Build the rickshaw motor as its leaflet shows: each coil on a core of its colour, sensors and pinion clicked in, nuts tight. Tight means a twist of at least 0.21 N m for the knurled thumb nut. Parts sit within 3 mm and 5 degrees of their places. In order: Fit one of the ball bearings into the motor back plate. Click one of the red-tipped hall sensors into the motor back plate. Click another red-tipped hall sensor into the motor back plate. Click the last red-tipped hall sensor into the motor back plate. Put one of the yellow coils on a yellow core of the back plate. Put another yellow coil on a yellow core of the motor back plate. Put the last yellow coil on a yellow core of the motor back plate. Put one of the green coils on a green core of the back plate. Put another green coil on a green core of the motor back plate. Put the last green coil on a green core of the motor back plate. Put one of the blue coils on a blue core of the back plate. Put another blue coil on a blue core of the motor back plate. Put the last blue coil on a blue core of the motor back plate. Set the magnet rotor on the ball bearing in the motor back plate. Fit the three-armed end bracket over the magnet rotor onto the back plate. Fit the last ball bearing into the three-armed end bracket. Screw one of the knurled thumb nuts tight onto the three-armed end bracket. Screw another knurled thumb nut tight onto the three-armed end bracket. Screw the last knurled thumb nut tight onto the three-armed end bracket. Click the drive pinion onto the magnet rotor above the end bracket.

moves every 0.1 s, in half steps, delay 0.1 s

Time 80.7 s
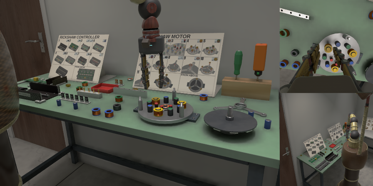C519 R508567466501600500597499476043e436421454

R410522552
R411526550
R413528550
R415528549
R425528542
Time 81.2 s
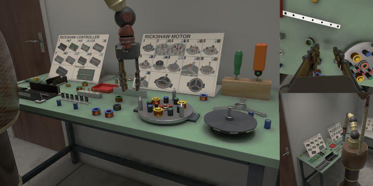C519 R482575483501600500597499475043e427416467

R445522530
R466514518
R484506507
hold
hold
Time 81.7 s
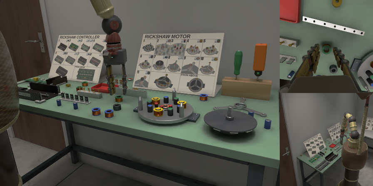C519 R472580489500600500597500476043e425417471

hold
hold
hold
R499496496
hold
hold
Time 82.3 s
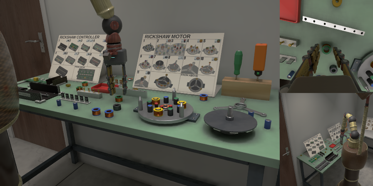C519 R472580489500600500597500476043e425417471

hold
R498506498
R498514498
R498518498
R500516498
R498510498
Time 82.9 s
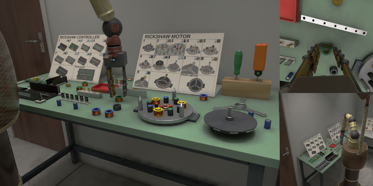C519 R472583489500600500597500476043e426420471

hold
hold
R498496498500500500484
hold
R498496500
hold
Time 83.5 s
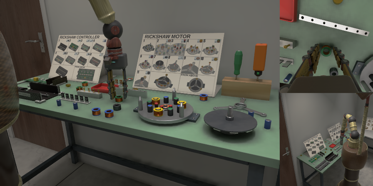C519 R472585489500600500597500476043e427421472

hold
hold
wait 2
R498496498500500500492
hold
hold
